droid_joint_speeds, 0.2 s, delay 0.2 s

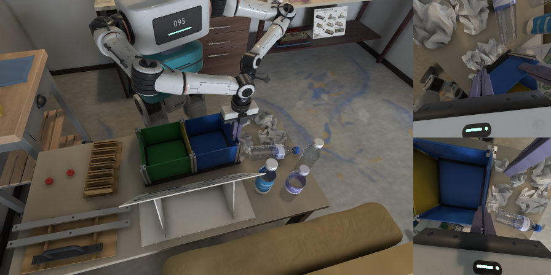R joints 92 2 -105 72 -84 77 88, 488 27 884, 0 -1 -100, 33 94 -1, 3. L joints 74 57 -99 127 -120 54 -54, 393 125 851, 25 -36 -90, 70 -58 42, 2. Torso joints 384. Base. Camera 892 -409 1616, -50 36 -79, 58 82 1

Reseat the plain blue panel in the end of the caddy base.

[0.04, 0.01, 0.03, 0.01, 0.03, 0.04, 0.00, 1.00, 0.00, 0.00, 0.00, 0.00, 0.00, 0.00, 0.00, 1.00, 0.000, 0.000, 0.000, 0.00]
